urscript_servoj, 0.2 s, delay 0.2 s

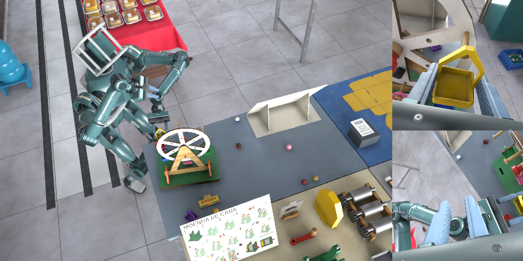R joints 118 42 -64 89 -67 91 48, 451 -125 531, 38 56 -73, 33 -82 -46, 22. L joints 96 13 -93 106 -141 40 64, 460 -183 276, 49 -77 -41, -85 -53 0, 52. Torso joints 334. Base. Camera 1179 -966 1631, -33 51 -79, 90 43 -9
servoj([2.0654, 0.7340, -1.1114, 1.5463, -1.1726, 1.5796, 0.8376]) # right
rq_move(205) # right
servoj([1.6674, 0.2215, -1.6254, 1.8526, -2.4564, 0.6988, 1.1204]) # left
rq_move(135) # left
set_torso([0.334])
set_base([0.000, 0.000, 0.0000])

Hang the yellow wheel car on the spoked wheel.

servoj([1.6547, 0.1509, -1.6286, 1.7483, -2.4489, 0.6731, 1.0878]) # left
rq_move(144) # left
